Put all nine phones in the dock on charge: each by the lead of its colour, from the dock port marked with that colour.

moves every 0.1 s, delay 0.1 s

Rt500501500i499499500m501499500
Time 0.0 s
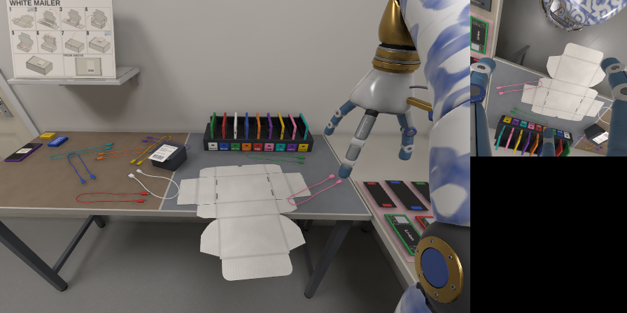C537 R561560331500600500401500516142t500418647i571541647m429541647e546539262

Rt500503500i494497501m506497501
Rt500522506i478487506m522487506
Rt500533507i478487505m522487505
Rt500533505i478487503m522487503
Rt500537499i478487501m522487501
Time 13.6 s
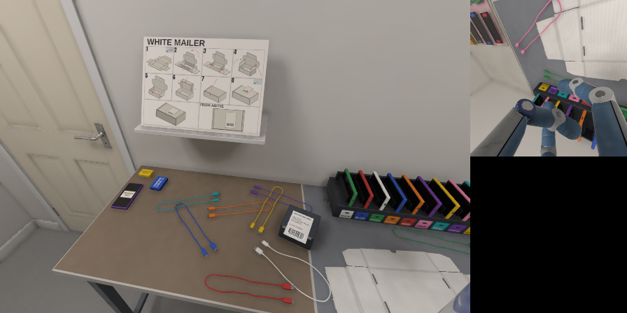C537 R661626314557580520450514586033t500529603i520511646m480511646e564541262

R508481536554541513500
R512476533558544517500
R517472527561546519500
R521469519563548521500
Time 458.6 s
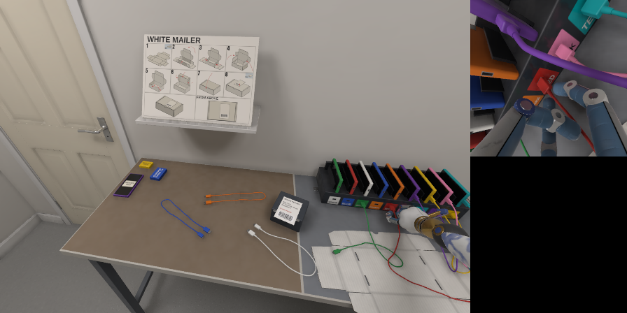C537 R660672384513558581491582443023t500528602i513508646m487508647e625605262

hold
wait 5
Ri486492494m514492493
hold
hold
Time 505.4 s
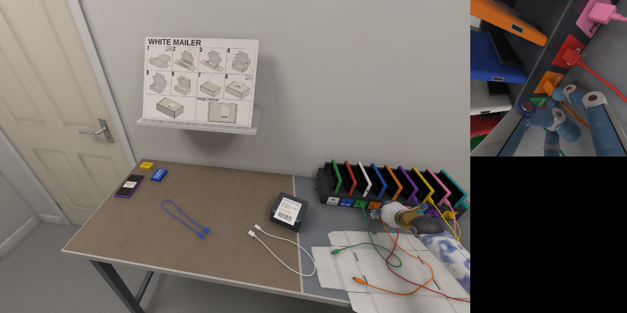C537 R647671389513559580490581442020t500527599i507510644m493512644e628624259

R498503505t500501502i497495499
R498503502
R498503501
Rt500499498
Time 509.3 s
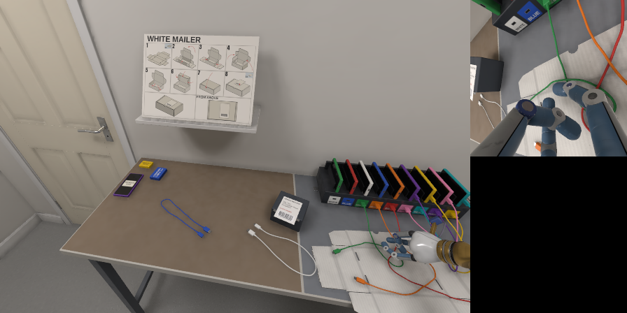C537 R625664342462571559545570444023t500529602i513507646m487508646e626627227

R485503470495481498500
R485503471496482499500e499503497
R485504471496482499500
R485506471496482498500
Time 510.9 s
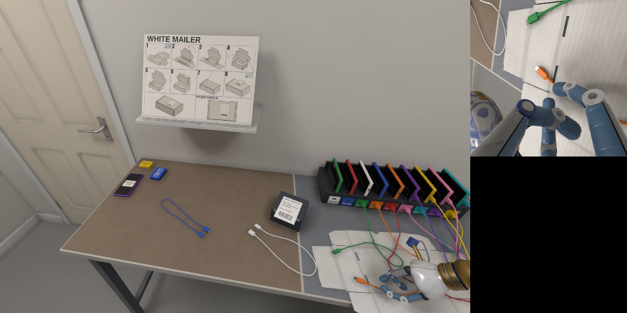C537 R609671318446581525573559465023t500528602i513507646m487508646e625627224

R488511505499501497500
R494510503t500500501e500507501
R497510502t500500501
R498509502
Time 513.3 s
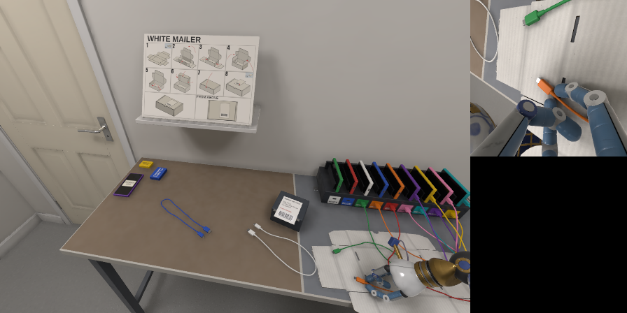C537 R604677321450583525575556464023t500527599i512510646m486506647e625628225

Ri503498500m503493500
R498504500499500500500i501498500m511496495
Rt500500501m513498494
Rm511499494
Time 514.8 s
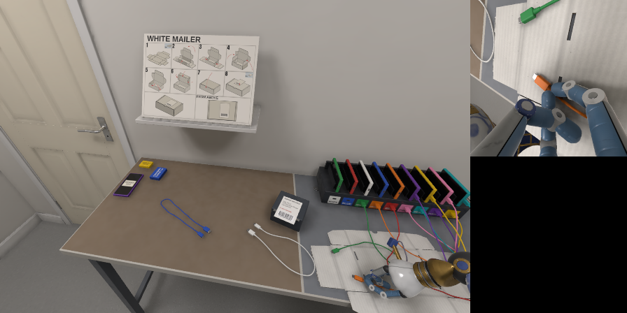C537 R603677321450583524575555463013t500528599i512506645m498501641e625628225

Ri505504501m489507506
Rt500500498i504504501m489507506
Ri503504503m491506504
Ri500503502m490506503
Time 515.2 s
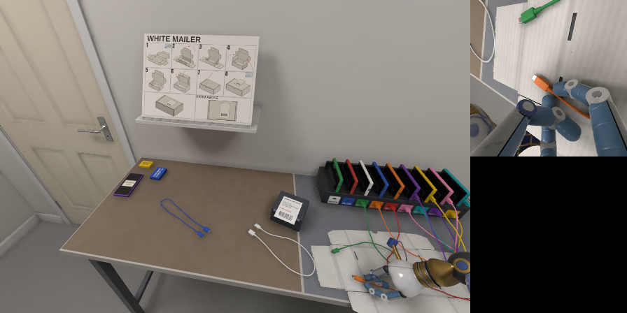C537 R603677321450583524575556464021t500528599i515507644m490505645e625628225

R500501500i497501502m491507504
Ri496501501m491508503
Rt500500501i496500501m490510504
Rm491511504
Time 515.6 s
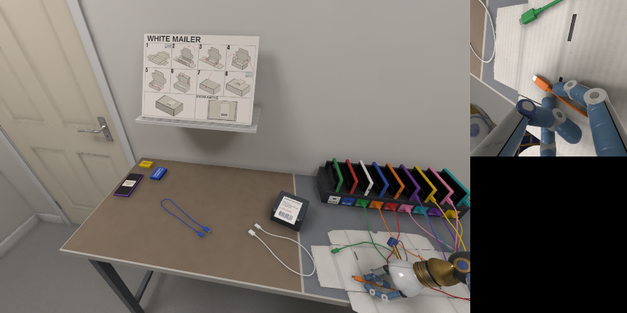C537 R603677321450583524575556464021t500528598i512507646m487506646e625628225

Rt500500502i500501500m492511504
hold
R500501500
R501497500500498500500t500501501i503500499m500502502
R502493501500495500500t500500498i502499499m501502502
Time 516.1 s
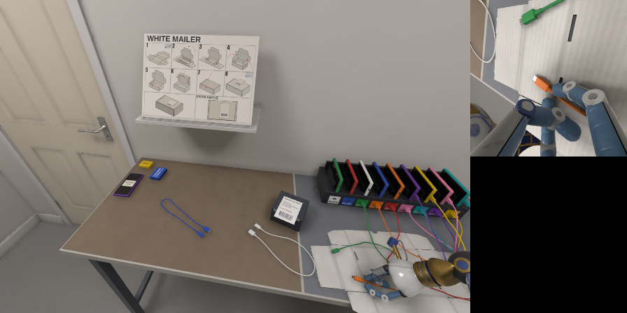C537 R603677321450583524575556464022t500528601i512508646m486508646e625628225

R502492502500494500500m503500502
R502493502500494500500i500500501m502499500
R501498501500496500500m500499499
R500504501
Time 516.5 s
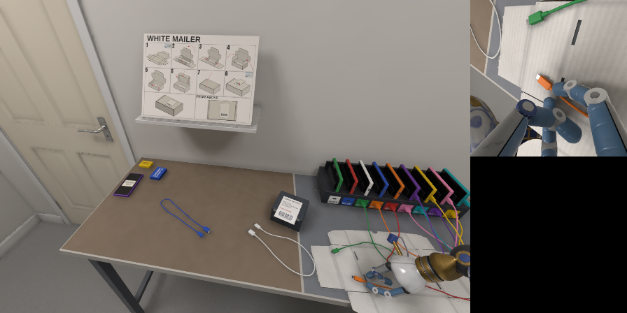C537 R604674321448583520577556470023t500528599i514507646m487509648e626627228

R498508501t500500501i500501501m499499499
R497509501t500500502
hold
R499502500t500501502
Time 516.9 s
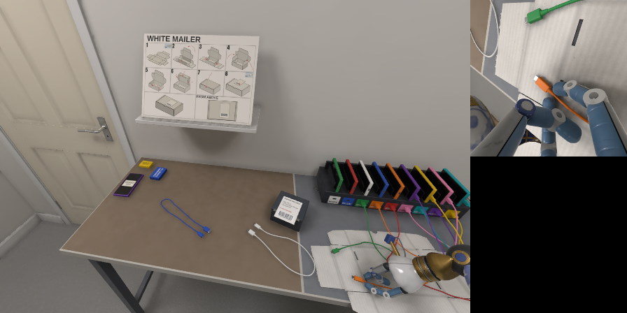C537 R603677322448583520578556470022t500528600i514507646m487507646e626628229

Rt500501502m499502501
Ri499501501m498503501
R499501501i499502501m497504502
R497500501t500499498m496505502
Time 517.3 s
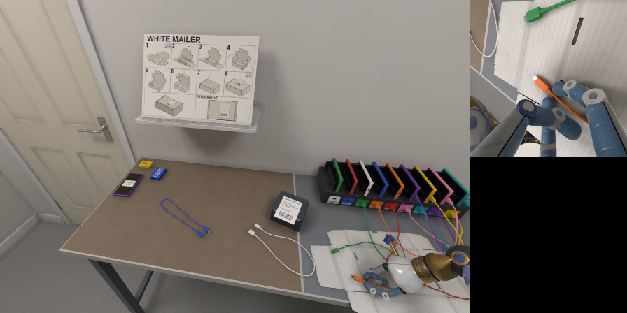C537 R603677322448583520578556470023t500529602i513507647m487507646e626628229

R496499502i500503501
R497501501m496505503
R498503501
R499504500t500500501i502497499m501497500
Ri503496499m500496500
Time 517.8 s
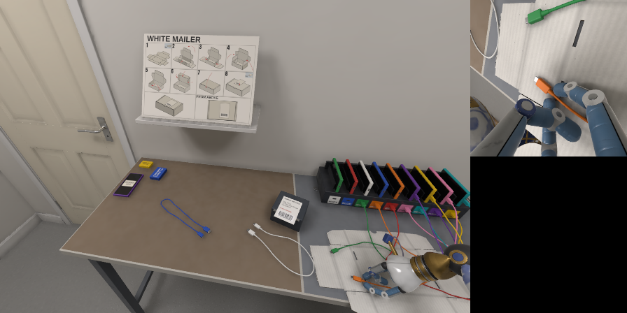C537 R603677322448583520578556471023t500528600i513509647m487509647e626628229

Rt500501502i503496499
Ri502499500m498499501
Ri499502501m497503502
Rm496506502
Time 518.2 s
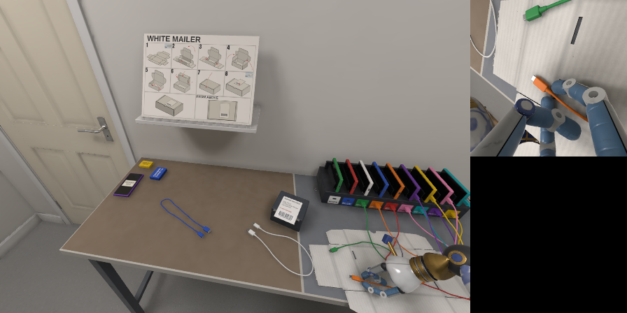C537 R602677322448583519578556470022t500529602i515505646m488504646e626628229

Rt500499498i492500500m508499499
Ri487498494m512497494
Rt500499498i488498495
Ri492498496
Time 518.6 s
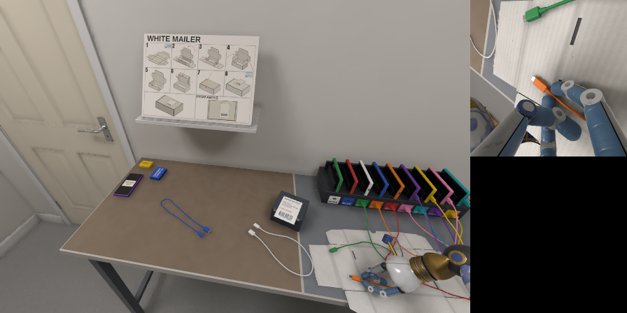C537 R602677322448583520578556470013t500528600i508504644m494503643e626628229

Ri492499497m507499497
Ri492499496m508499496
Rt500500501i491499496m509499496
Rt500501502i490499495m509498495
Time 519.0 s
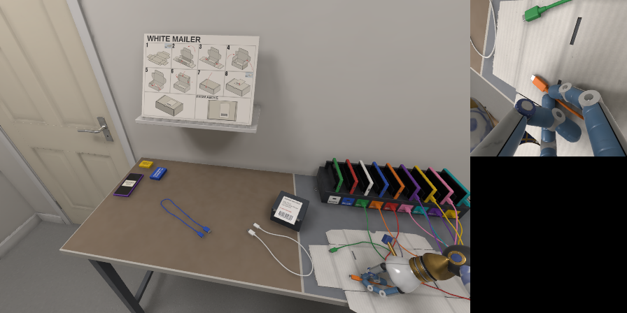C537 R602678322448583520578556470012t500528600i507504644m494503643e626628229

Rt500500501
Rt500500498m510498495
hold
hold
hold
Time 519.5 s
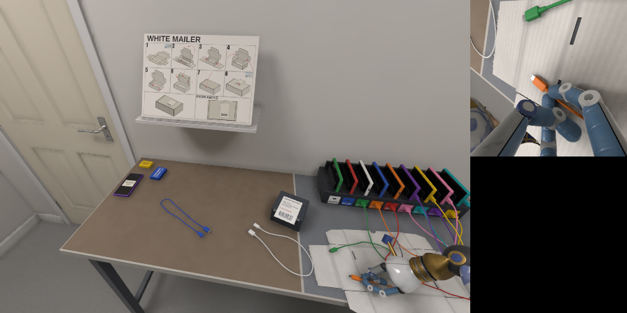C537 R602677322448583520578556470012t500528599i507504644m495503643e626628229

R500497500
R500494500
hold
hold
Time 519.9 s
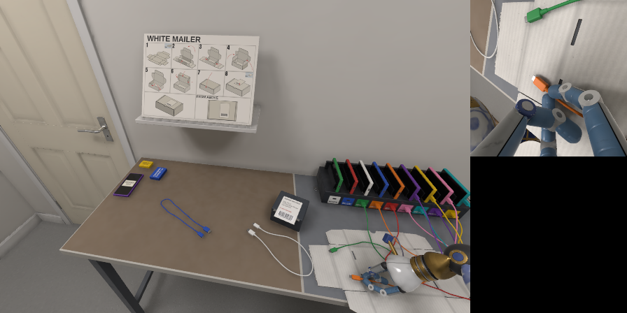C537 R602676322448583520578556470012t500528599i507504644m495503643e626627229

hold
Rt500500502i505503500m495503500
Rt500499500
Rt500499499i505503500m495503500
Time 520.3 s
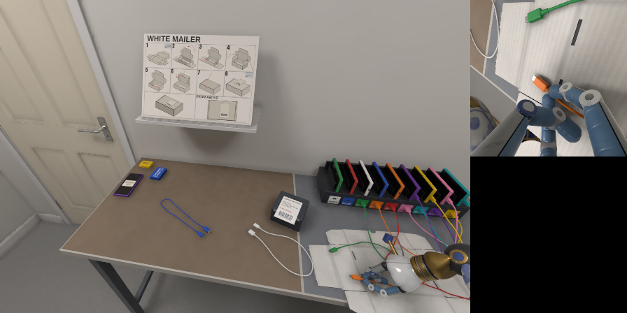C537 R602676322448583520578556470016t500528600i510505644m492504643e626627229

Ri505503501m493504502
Rt500500499i503502502m495503503
Ri501501502m497502503
Rt500501501
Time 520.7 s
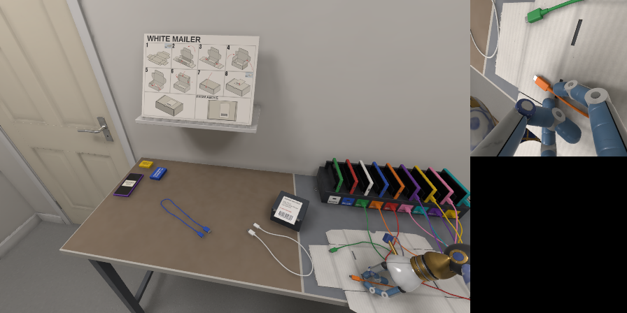C537 R602676322448583520578556470024t500528601i514508646m486508647e626627229

hold
Rt500501502
Rt500500502
Rt500500502
Rt500500502
R500499500
R500497500
R499496501500499500500
R496497503500496500500e501504506
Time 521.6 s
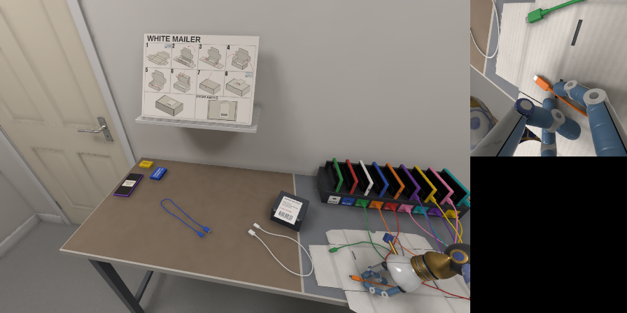C537 R602675322448583519578556471024t500528602i514508646m486508647e626627229

R494499504501493500500e502504511
R495501503501494500500
R498502501
R500502500
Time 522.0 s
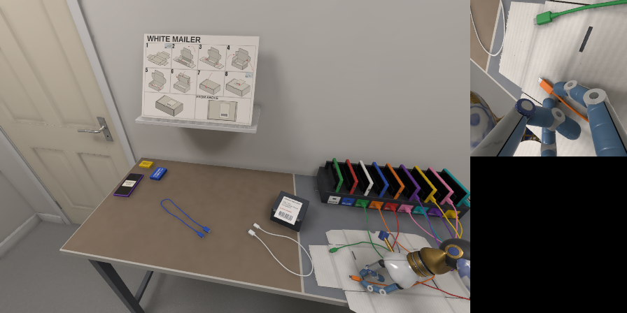C537 R600675323446583516580556477024t500528602i514508646m486508647e627628232

R500504500
R500504500
R500503500
R500502500
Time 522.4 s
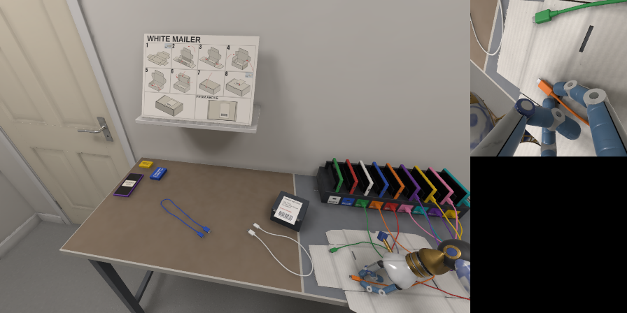C537 R601677323446583516580556477024t500528602i514508646m486508646e627629232

Rm501500500
Ri499500501m501501501
hold
Ri494498500m506498500
Ri489495495m511496495
hold
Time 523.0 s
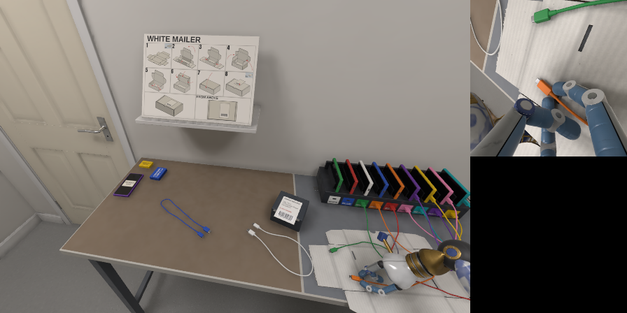C537 R601677323446583516580556477016t500528602i509505646m492505646e627629232

hold
Rt500500499m505499497
hold
hold
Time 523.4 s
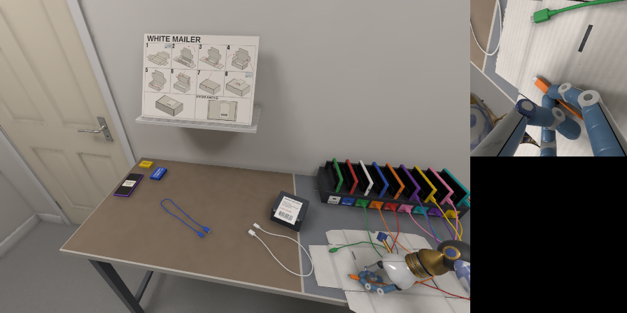C537 R600677323446583516580556477012t500528602i507503644m494503644e627629232

hold
Rt500499498i495500498
hold
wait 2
R500497500
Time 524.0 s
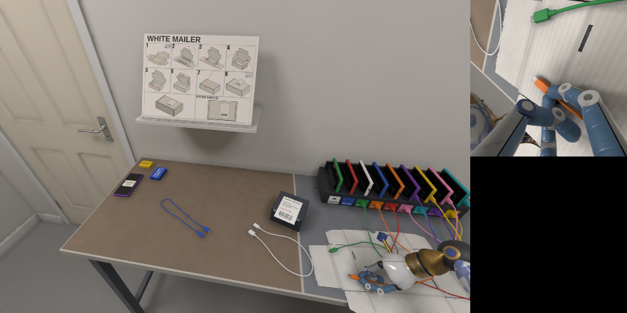C537 R600677323446583516580556477012t500527600i507503644m494503644e627629232

R500494500t500501500
R500490500t500501501
R499487500
R499488500t500501502
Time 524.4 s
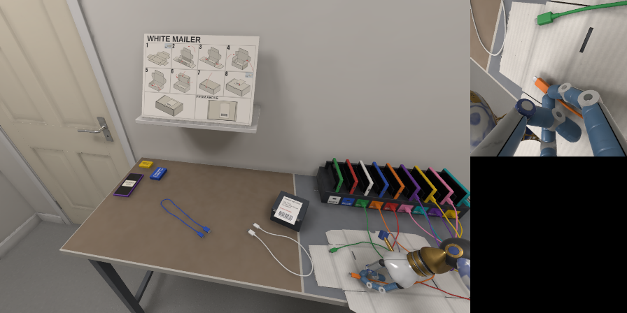C537 R600673323447583516580556477012t500528601i507503644m494504644e627627232

R500492500t500500501
R500496500
hold
hold
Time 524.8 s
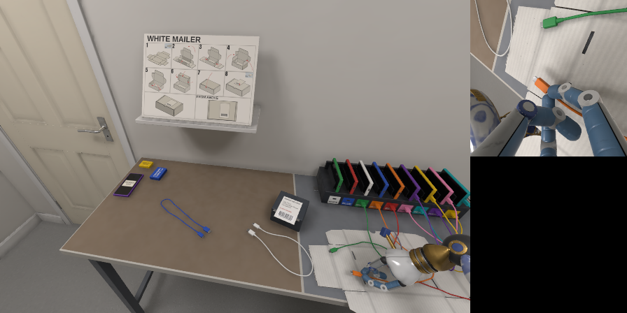C537 R600671323446583516580556477013t500528601i507503644m494504644e627625232

hold
R500497500
R500492500
R500484500
R501478501
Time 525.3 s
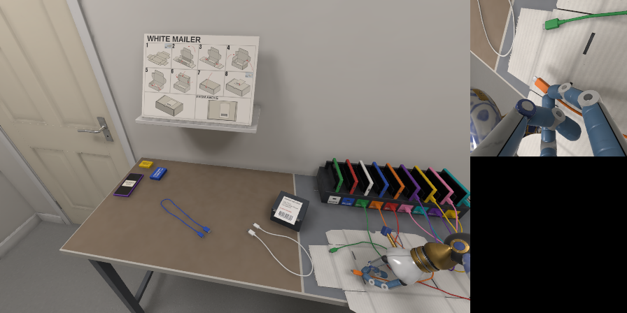C537 R600668323447583516580556477013t500528601i507503644m494504644e627624232

R504478504502503497500
R508481508504506493500e499488496
R511485511506508490500e498488493
R514490513507509489500e498490493
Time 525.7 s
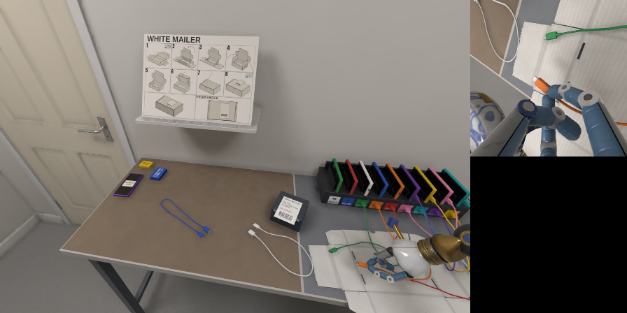C537 R604660326456586524583550474012t500528601i507503644m494504644e626618231

R515492513507510488500
R515494514508511487500
R514496514508510486500
R515496515508510486500
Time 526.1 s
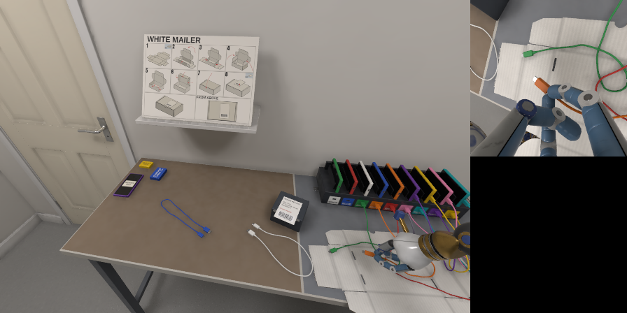C537 R611657333477589539586537466013t500528601i507503644m494504644e625613228

R516497515508511487500
R515497515509511487500
R515497515509511487500
R515497515508511486500e499492502
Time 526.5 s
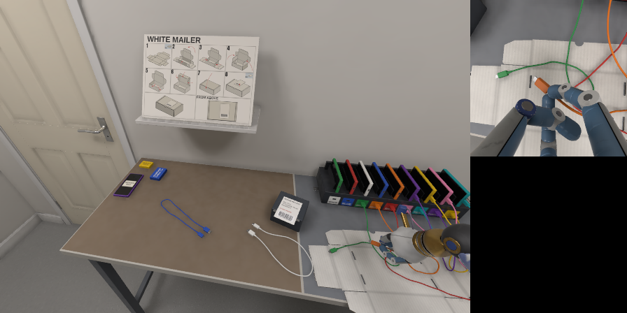C537 R619656341504585553586524454012t500528601i507503644m494504644e624608227

R515498515508511486500
R515498515508511486500
R515498515508511487500
R515499515508510487500
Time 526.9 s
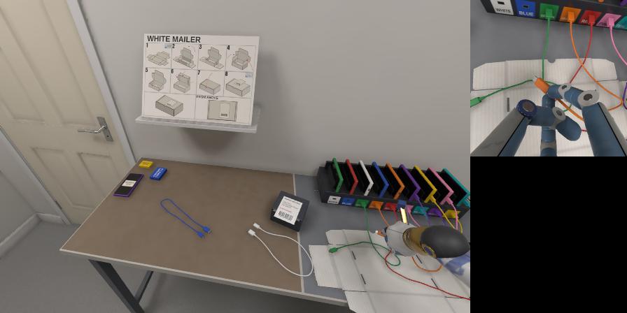C537 R625655347526576559582515445013t500528601i507503644m494504644e625605230

R515499515508510486500
R515498516508511486500e506510519
R515498516508512486500
R516499516508512486500
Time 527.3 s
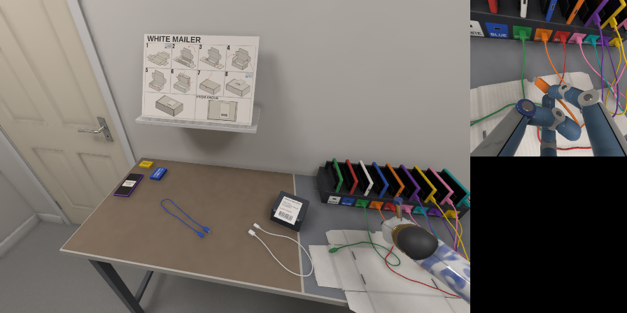C537 R633653354549562561575506434013t500528601i507503644m494504644e627608238

R515499516508511486500
R516499516508511486500
R516499516508511486500
R516499516508511486500e501516531
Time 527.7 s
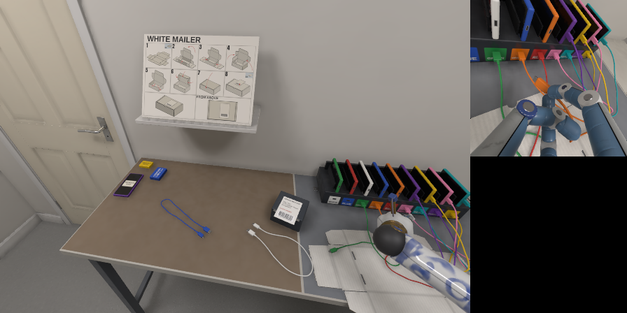C537 R640652361569543558564502423012t500528601i507503644m494504644e628613250

R516499516508511486500e499517533
R516500516508512486500e498518534
R516500517508512486500
R516502517508511486500
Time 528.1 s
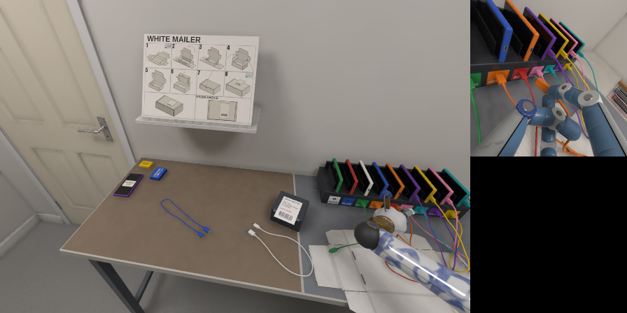C537 R648652368586518548549500413013t500528601i507503644m494504644e627620264

R515505517508511487500
R514505517507510488500
R511506518505507491500
R508505518503504494500
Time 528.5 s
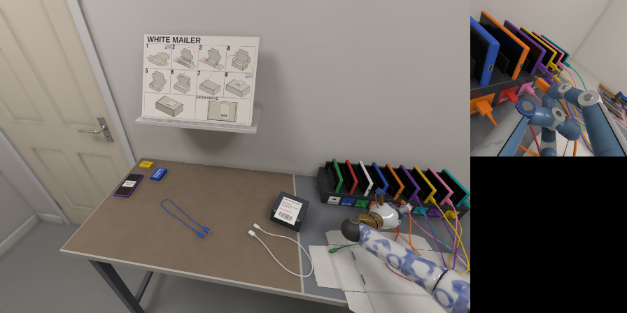C537 R653653375592502539539502408012t500528602i507503644m494504644e623626278

R505505515
R502503511
R501501506
hold
